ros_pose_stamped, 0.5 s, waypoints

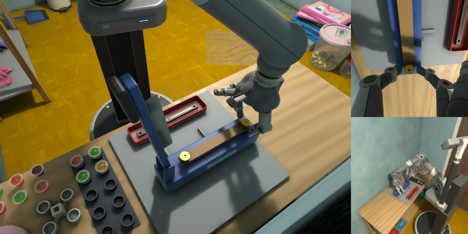R 550 315 116, -4 -1 -100, -99 -16 4, 36, tips 0 -31 176, 30 125 157, 0 28 178, -30 124 157. Base. Camera 893 -7 686, -58 17 -80, 28 96 0
pose: {position: {x: 0.5496, y: 0.3145, z: 0.1165}, orientation: {x: 0.761, y: -0.649, z: -0.012, w: 0.014}}
gripper: {position: 0.0364}
thumb: {thumb_x: 0.0000, thumb_y: -0.0313, thumb_z: 0.1757}
index: {index_x: 0.0303, index_y: 0.1247, index_z: 0.1569}
middle: {middle_x: 0.0000, middle_y: 0.0284, middle_z: 0.1776}
ring: {ring_x: -0.0303, ring_y: 0.1240, ring_z: 0.1575}
base: {forward: 0.0000, left: 0.0000, turn_left: 0.000}

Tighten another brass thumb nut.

pose: {position: {x: 0.5496, y: 0.3146, z: 0.1163}, orientation: {x: 0.770, y: -0.638, z: -0.012, w: 0.014}}
gripper: {position: 0.0275}
thumb: {thumb_x: 0.0000, thumb_y: -0.0263, thumb_z: 0.1757}
index: {index_x: 0.0303, index_y: 0.1246, index_z: 0.1570}
middle: {middle_x: 0.0000, middle_y: 0.0244, middle_z: 0.1776}
ring: {ring_x: -0.0303, ring_y: 0.1243, ring_z: 0.1572}
